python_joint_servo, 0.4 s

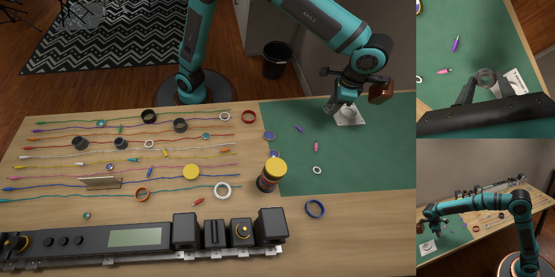R joints -55 13 96 0 71 -18, 474 579 844, 0 -1 -100, -96 29 0, 46. Base. Camera 961 160 1432, -52 -5 -85, -2 100 -5
arm.servo_j([-0.953, 0.226, 1.681, -0.009, 1.239, -0.318])
arm.gripper.move(0.046)
base.move(0.000, 0.000, 0.000)

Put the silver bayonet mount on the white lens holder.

arm.servo_j([-1.051, 0.336, 1.560, 0.005, 1.243, -0.516])
arm.gripper.move(0.037)
